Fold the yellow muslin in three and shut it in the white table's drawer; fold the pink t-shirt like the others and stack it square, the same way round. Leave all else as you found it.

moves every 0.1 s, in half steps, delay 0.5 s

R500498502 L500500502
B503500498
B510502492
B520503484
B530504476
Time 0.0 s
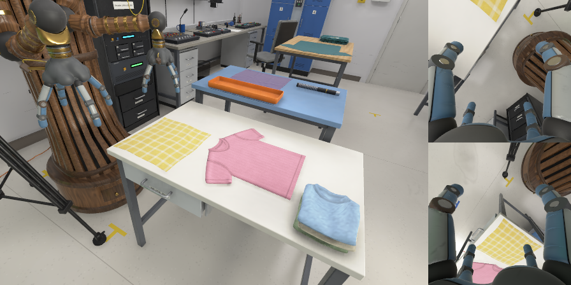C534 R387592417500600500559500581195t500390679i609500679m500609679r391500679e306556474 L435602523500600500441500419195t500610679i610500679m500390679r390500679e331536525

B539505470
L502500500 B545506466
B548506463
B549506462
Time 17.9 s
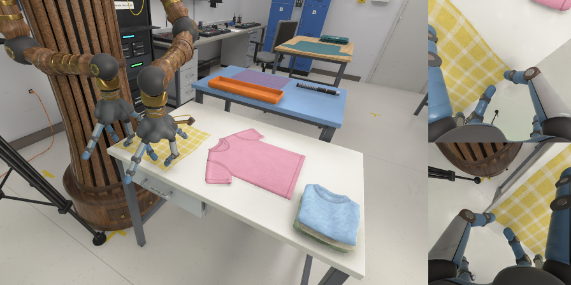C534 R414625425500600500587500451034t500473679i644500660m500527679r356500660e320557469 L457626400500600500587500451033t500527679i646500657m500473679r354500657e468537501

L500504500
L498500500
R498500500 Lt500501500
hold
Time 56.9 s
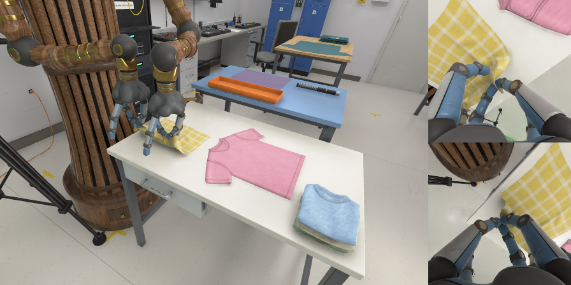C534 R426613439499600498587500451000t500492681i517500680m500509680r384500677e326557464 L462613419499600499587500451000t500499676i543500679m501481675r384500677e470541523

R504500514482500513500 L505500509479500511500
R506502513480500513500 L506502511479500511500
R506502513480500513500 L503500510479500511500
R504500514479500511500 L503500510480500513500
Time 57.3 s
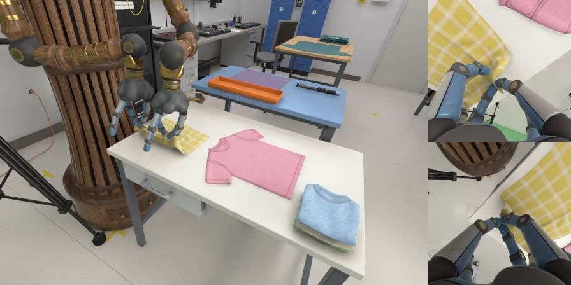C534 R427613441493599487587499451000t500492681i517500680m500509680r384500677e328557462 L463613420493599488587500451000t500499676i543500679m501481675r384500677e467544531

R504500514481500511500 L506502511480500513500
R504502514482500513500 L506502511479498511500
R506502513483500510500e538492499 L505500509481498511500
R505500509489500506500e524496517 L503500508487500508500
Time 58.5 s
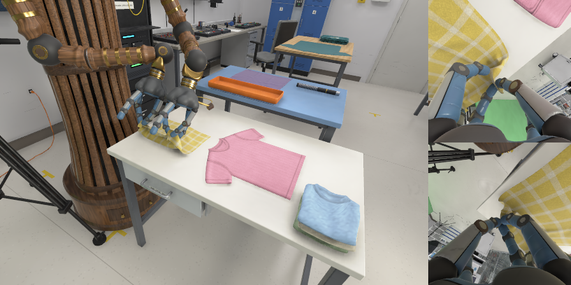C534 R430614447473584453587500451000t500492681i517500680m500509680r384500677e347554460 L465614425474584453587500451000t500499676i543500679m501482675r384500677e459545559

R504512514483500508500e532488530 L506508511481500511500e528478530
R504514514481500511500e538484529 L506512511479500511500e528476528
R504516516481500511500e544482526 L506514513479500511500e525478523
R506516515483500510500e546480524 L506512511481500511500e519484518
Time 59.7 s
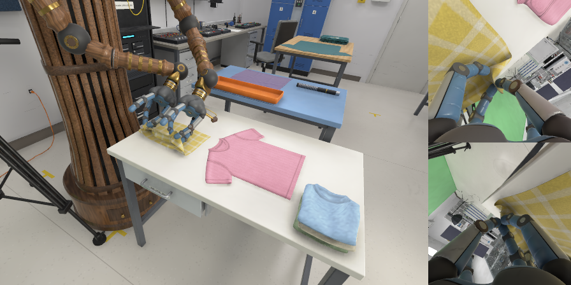C534 R434620453460559429587500451000t500492681i517500680m500509680r384500677e365546476 L468619429460559430587500451000t500499676i543500679m501482675r384500677e465539571

R498500502 L500498502
R499502504502500500500 L503500506
R501504506 L503500508
R501504506504500497500 L503500510502500498500
R501502508 L505500509e515492504
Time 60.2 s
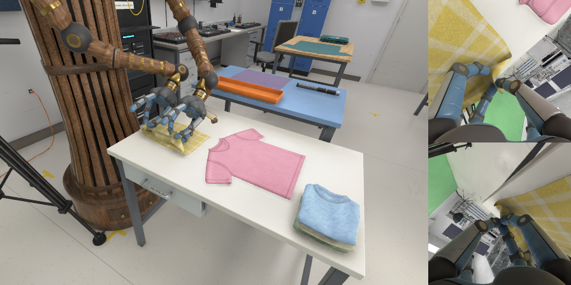C534 R434621453460557429587500451000t500492681i517500680m500509680r384500677e367545477 L468620430460558429587500451000t500499676i543500679m501482675r384500677e464539571

R501504508504500499500 L505500509502500498500e523486505
R503504506504500499500 L505500507e525484505
R503504506504502497500 L505500507502498500500e523486503
R501504506504502497500 L503500508
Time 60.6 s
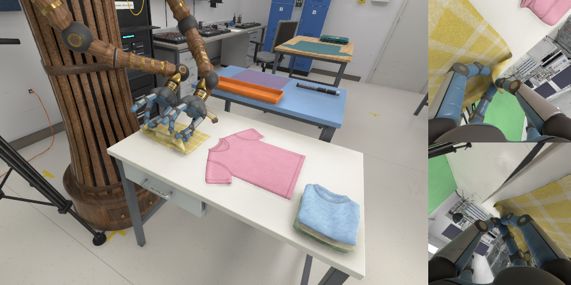C534 R435621454460558429587500451000t500492681i517500680m500509680r384500677e368545478 L468620431460558429587500451000t500499676i542500679m501482675r384500677e464539571

R499502504 L503500506502500498500
R498500502502500500500 Li504500501
L500500500500500500500i505500502
Li507500502
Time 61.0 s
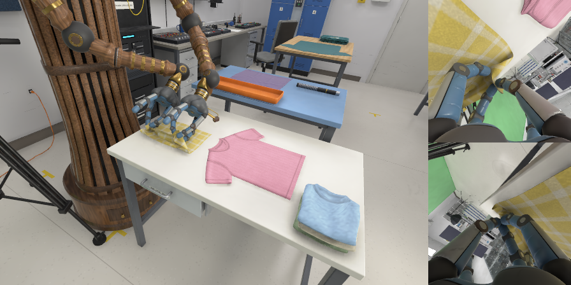C534 R436622456461560430587500451000t500492681i517500680m500509680r384500677e368544478 L470620433460559430587500451000t500499676i541500679m501482675r384500677e468536573

Li507500502
Rt500512492i507500500m500478485 Li508500502
Rt500488503m500506501 Li508500501
Ri507500500 L500500500i508499501
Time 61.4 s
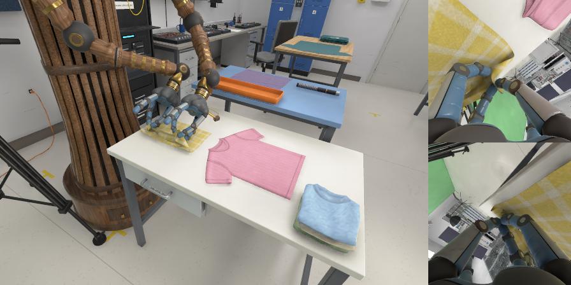C534 R436623457461561431587500451000t500492681i517500680m500509680r384500677e369544479 L470620434461560431587500451000t500499676i541500679m501482675r384500677e470535574

Rt500488503i507500500m500507501 Li508499500
Rt500488502i507500500m500507501 Li507500500
Rt500488502i507500500m500507501 Li506501500
Rt500488501i507500499m500507500 Li505502501
Rt500489500m500507501 Li505502502
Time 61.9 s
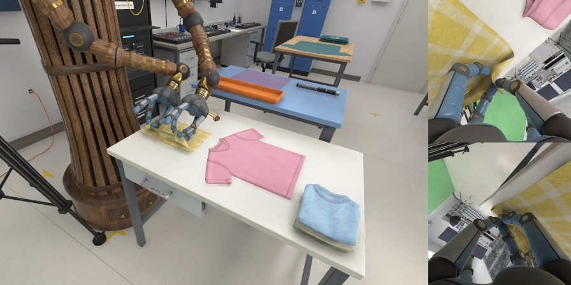C534 R436623457461561431587500451004t500487682i522500680m500510679r384500677e369544479 L470620434461560431587500451000t500499676i542500679m501482675r384500677e470535574

Rt500491498i507501499m500507500 Li503503503
Rt500493498i507501499m500507500 Li502503502
Rt500499497i507501499m500507500 Li501502502
Rt500505495i510501501m500507499 Li501501501
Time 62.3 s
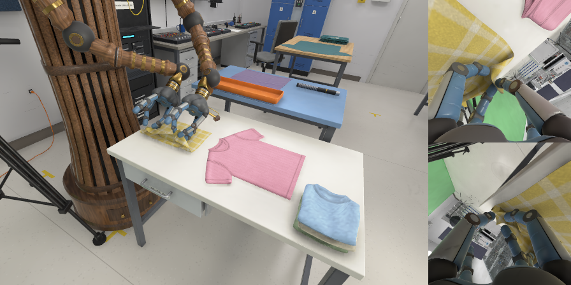C534 R436623457461561431587500451029t500471685i528500679m500519681r384500677e369544479 L471620434461560431587500451000t500499676i543499678m501482675r384500677e470535574

Ri514501505m500507499 Li502500500
Rt500503498i514500505m500506499 Lt500498497i502498499m499506498
Ri515500505m500503499 Lt500512504i504497498m499491502
Ri515500505 Li505497498
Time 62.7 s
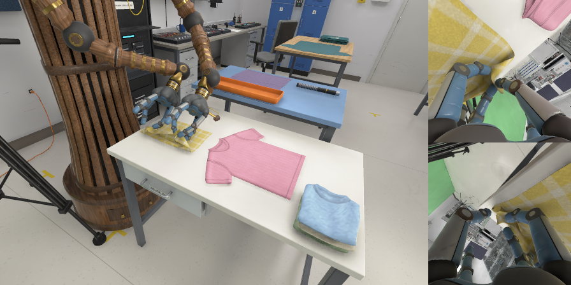C534 R436623457461562431587500451048t500460683i529500675m500527681r384500677e369544478 L471620434461561431587500451000t500499676i542501680m501482675r384500677e470535574

Ri515499505 Lt500512504i506497499
Lt500512503i507498501m500489503
Ri515499504 Lt500512503i506499503m500491502
Ri515500504 Lt500512503i502501503
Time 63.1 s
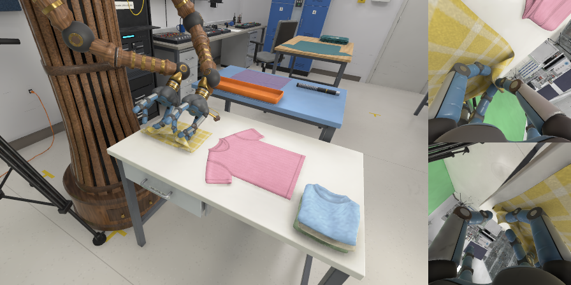C534 R436623457461562432587500451050t500465679i531500675m500534680r384500677e369544478 L471620434461561431587500451000t500501677i541501679m501482675r384500677e470535574

Lt500512502i499502502
Lt500511500i499503502
Lt500509499i500504502
Lt500509498i502503502
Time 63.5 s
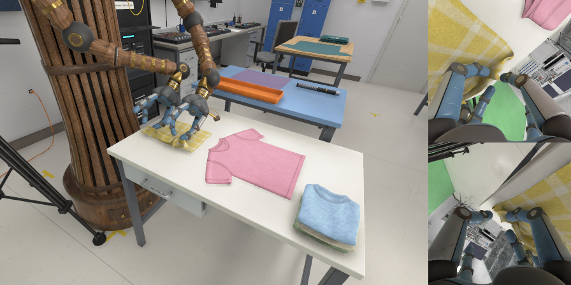C534 R436622457461562432587500451050t500465679i532500676m500535679r384500677e368544478 L471620434461560431587500451027t500517682i542499677m500470678r384500677e470535573

Ri515501504 Lt500504497i502500500
Lt500499496i502498499
Li504497498
Li502498499
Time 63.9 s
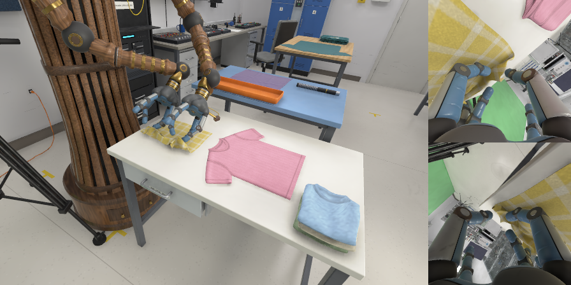C534 R436622457461562432587500451050t500465679i532500676m500535679r384500677e368545478 L471621434461561431587500451047t500532683i540501679m500465678r384500677e470535574

Li503499500
Li505499501
Li506499502
R496504501 L498498500i508499503
R496500501500500500500 L498496502
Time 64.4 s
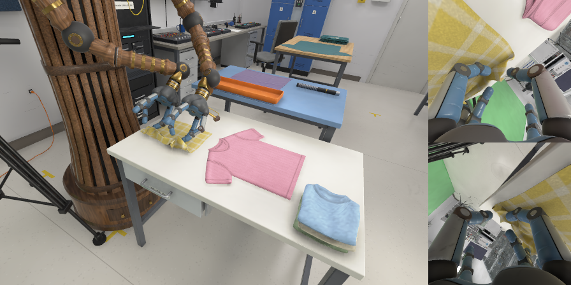C534 R436622457461562432587500451050t500465679i533500677m500535679r384500677e368545478 L471620434461560431587500451049t500534679i541500678m500465678r384500677e470535573

R498496502502500498500 L501492504502500498500
R498490502504500497500i515500504 L501488504506500497500
R498486502504500497500i515499504 L501484504506500497500i499500499
R498482502504500497500i510499502 L501480504505500495500i496501498
R498478502508500497500i499499499 L501478504507500495500i495501498
R498478502509500495500i493500498e482508500 L498480502509500495500
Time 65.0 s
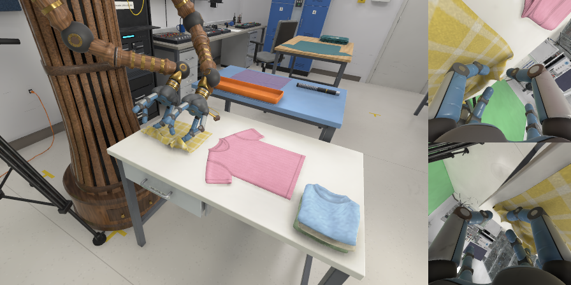C534 R436622457462563432587500451050t500465679i536501678m500535679r384500677e368545478 L471620434461561431587500451049t500534679i545499680m500465678r384500677e470535574

R496480499513500492500i493500498e474510500 L498480500515500492500i498500500
R496478499519500489500 L498480498521500489500
R494478497520500487500 L501480496522500487500
R494480499522500487500 L499480494522500487500
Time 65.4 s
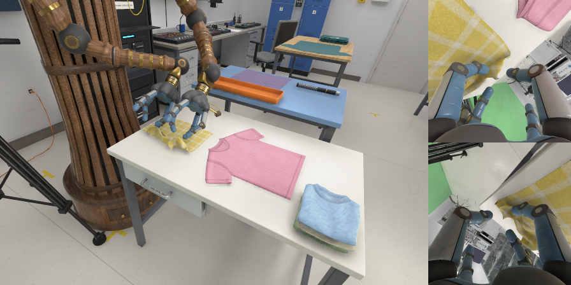C534 R437619458463566435587500451050t500465679i550500681m500535679r384500677e365546477 L471617435463565434587500451049t500534679i545500679m500465678r384500677e474532575

R492480499522500487500 L499480494524500485500
R490480499522500487500 L501480494524500485500
R490480497520502487500 L501482494522502487500
R490480497520502487500 L503482494522502487500
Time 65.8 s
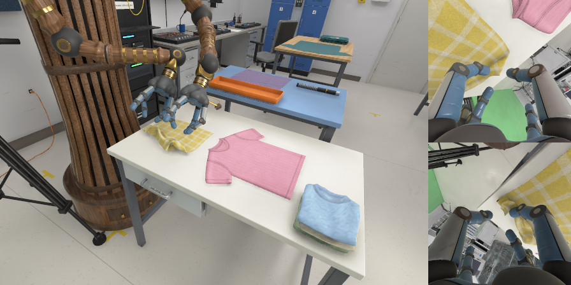C534 R437614458469577444587500451050t500465679i543500679m500535679r384500677e358549476 L472613436468575443587500451049t500534679i543500679m500465678r384500677e481527574

R488482498523500489500 L503482494524500487500
R486482498523500489500 L501482492524500487500
R486482498522500487500 L503482490524500485500
R486482498522500487500 L503482490524500485500
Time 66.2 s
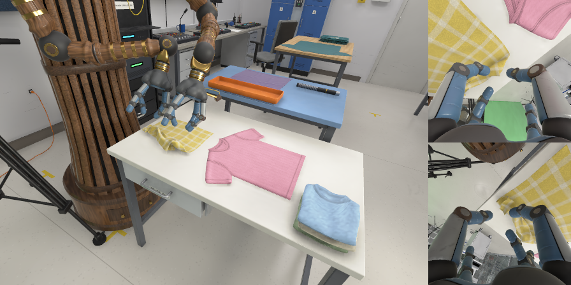C534 R435610459478588459587500451050t500465679i543500679m500535679r384500677e349553471 L473609435476587458587500451049t500534679i542500679m500465679r384500677e488524567

R485482496522500487500 L503484490522500487500
R483484496523500489500 L505486489522500487500
R483488496521500489500 L503488492520500487500
R488490498517500490500 L503488492517500490500
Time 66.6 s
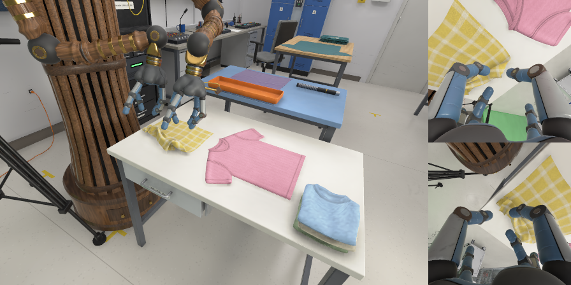C534 R433606459486596475587500451050t500465679i543500679m500535679r384500677e341555467 L474606434485596475587500451049t500534679i542500679m500465679r384500677e495521555

R490492497511500494500 L501490494513500492500
R492494499508500497500 L499492496507502495500
L498496498504502497500
R496498501 L498498500
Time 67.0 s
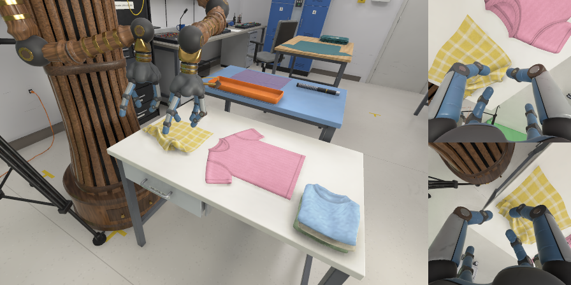C534 R431603458496600492587500451050t500465679i543500679m500535679r384500677e333556463 L476603432495600492587500451049t500534679i542500679m500465678r384500677e500517540

hold
hold
R500500502500498500500t500502500i525500505m500498500r477500486 L500500502500496500500t500499500i525500505m500501500r477500486
R503500506500494500500t500505500i603500478m500495500r470500480 L503500506500494500500t500496500i604500478m500504500r470500480
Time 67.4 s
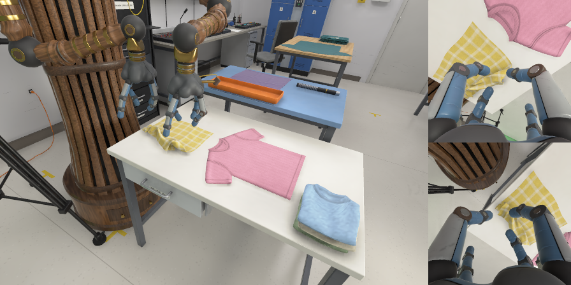C534 R429601458500600500587500451050t500465679i543500679m500535679r384500677e328557461 L477601431500600500587500451049t500534679i542500679m500465678r384500677e502514531

R506502511500490498500t500505500 L506500511500490500500t500496500
R510502517500486498500t500503499i565500473m500496499r489500491 L506502517500484500500t500496500m500504500
R513504520500480500500t500510496i515500490m500485494r501500501 L511504521500480500500t500497499i519500487m500504499r497500498
R515504524500476500500t500503499i505500496m500495498r499500500 L513504524500478500500t500490496i499500501m500515494r503500503
R516506526500474500500t500507497i497500503m500490496r504500504 L514506526500474500500t500499499i501500499m500502499r500500501
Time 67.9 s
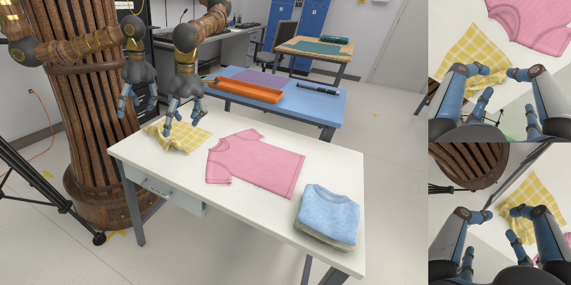C534 R429601458500600500588500452049t500466679i548500681m500534679r379500675e328557461 L477601431500600500588500452049t500534679i548500681m500465678r379500675e502514531

R518506526500472500500t500495502i503500498m500507503r498500498 L514506526500472498500t500494498i497500503m500509496r503500503
R517508524500472500500 L514508526500472498500t500505503i503500497m500493504r498500498
R515510524500472500500 L514510526500470500500m500494503
R515510524500470498500r497500497 L513510524502470500500i502500498
